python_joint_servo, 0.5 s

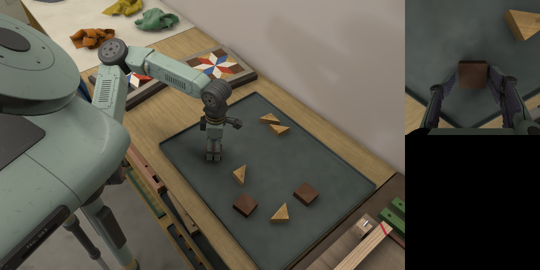R joints -39 108 78 128 68 88 -30, 539 -174 42, 0 0 -100, -88 -48 0, 67. Torso joints 610. Base. Camera -35 -512 882, 54 36 -76, 55 -83 -1
arm.servo_j([-0.675, 1.882, 1.360, 2.235, 1.193, 1.543, -0.520])
arm.gripper.move(0.067)
torso.move(0.610)
base.move(0.000, 0.000, 0.000)

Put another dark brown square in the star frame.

arm.gripper.move(0.021)
